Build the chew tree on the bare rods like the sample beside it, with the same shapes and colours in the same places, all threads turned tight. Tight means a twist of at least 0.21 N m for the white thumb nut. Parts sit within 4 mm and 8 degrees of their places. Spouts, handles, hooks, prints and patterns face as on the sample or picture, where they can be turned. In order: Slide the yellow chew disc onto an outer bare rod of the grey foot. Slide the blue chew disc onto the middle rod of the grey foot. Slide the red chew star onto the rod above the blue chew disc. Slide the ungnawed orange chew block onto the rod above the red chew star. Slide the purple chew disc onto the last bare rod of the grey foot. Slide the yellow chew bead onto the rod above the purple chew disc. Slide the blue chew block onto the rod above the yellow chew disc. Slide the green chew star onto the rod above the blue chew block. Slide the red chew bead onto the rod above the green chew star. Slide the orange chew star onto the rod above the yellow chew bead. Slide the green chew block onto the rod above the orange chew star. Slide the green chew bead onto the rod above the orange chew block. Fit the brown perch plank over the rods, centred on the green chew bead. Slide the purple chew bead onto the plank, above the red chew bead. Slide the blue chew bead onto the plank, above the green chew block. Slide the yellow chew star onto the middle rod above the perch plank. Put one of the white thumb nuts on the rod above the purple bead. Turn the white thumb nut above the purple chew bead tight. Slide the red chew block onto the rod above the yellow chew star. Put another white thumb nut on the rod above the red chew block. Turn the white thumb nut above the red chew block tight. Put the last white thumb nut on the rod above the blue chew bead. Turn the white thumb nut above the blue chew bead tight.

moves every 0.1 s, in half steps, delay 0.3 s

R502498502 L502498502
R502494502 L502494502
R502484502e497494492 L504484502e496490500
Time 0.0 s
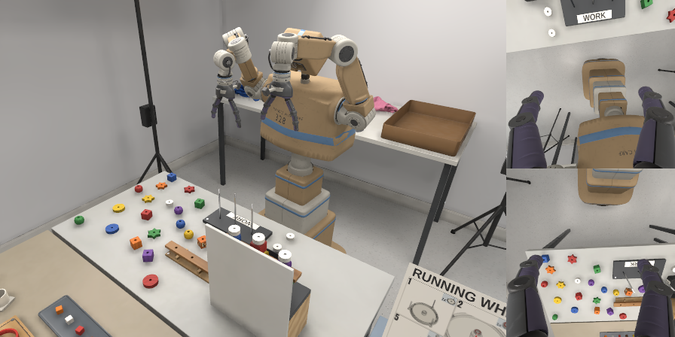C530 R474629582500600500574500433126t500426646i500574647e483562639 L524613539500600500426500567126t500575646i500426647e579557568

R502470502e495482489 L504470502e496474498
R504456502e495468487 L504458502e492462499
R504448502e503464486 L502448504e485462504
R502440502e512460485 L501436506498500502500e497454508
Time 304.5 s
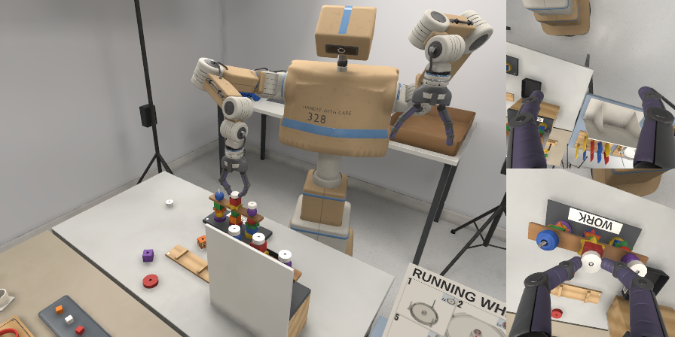C530 R486666504500600500592500461022t500481646i500520646e463574547 L617597472499600497596500472126t500575646i500426647e654534516

Rt500513495i500481493
R502494502t500499500i500500501
Rt500498500i500502500
R502494502500494500500t500496500i500504500
R502494502500456500500t500491499i500508499
R502494502500412500500t500491500i500508500
R502494502500388500500t500495500i500505500e510482497
R502494502500384500500
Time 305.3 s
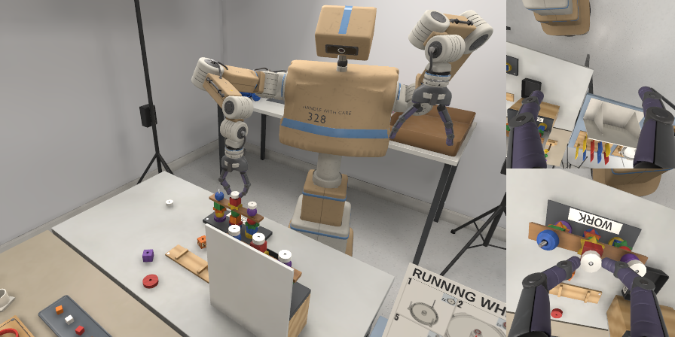C530 R486665504500600500593500463028t500478646i500522647e463574547 L617597472499600497596500472126t500575646i500426647e654534516

R502494502500384500500
R502492502500388500500e502498498
R502484502500430500500e502496500
R498472504500472500500e500494504
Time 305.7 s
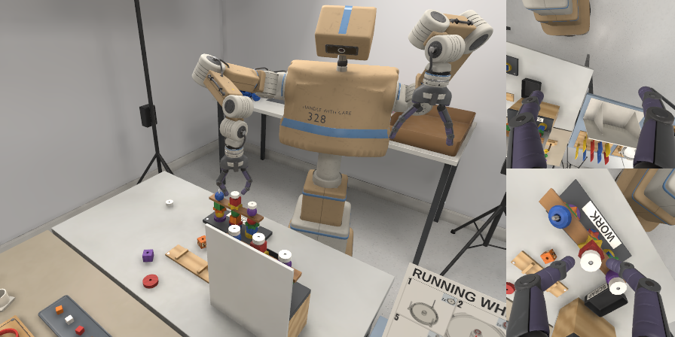C530 R486665504500600500596500530042t500470646i500529646e464571547 L617597472499600497596500472126t500575646i500426647e654534516

R487458511500492502500e494482517
R470452521500494502500e487476531
R442464536500490500500
R418482547500484500500
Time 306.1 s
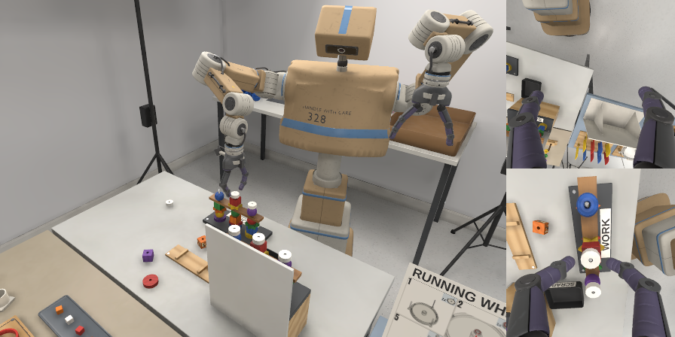C530 R486662504500600500567500574042t500470646i500529646e464570548 L617597472499600498596500472126t500575646i500426647e654534516

R404502554500476500500
R406520552500470500500
R416528547500466500500
R423530544500462502500
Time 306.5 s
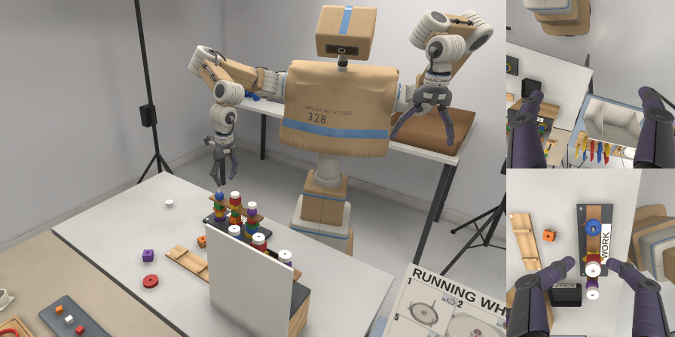C530 R475655510500600500562500579042t500470646i500529646e458567558 L618597472499600498596500472126t500575646i500426647e654534516

R431530541500462502500
R436530537500462502500
R438532537500460502500e481536528
R438532535502460502500e481540526
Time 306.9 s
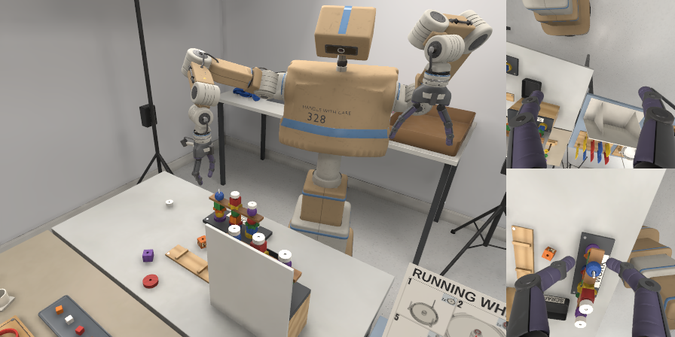C530 R457660520501600500542500591042t500470646i500529646e450572570 L617597472499600498596500472126t500575646i500426647e654534516

R436536537500460502500e483542526
R433540539500462502500e487536523
R429548543500464502500e490540519
R425556544500466502500e490544517
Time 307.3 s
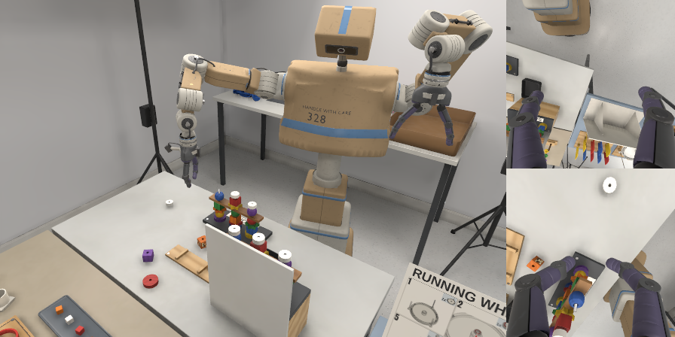C530 R444668527501600500515500599042t500470646i500529646e446579577 L617597472499600497596500472126t500575646i500426647e654534516

R427564540500472502500e491550509
R433568539500478502500e494548499
R453564527500484502500e499546490
R474552517498490502500e501532492
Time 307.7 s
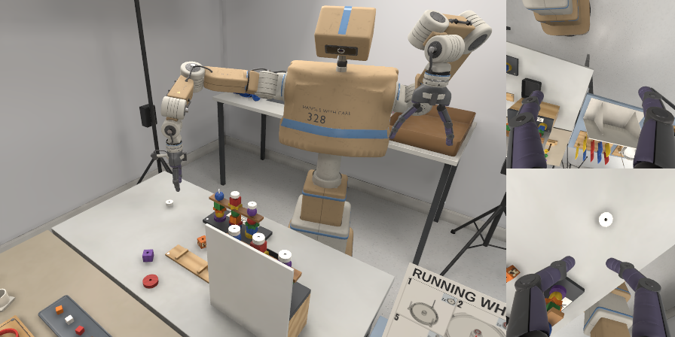C530 R427680536500600500488500599042t500470646i500529646e443589583 L617597472499600497596500472126t500575646i500426647e654534516

R491528507498494502500
hold
hold
hold
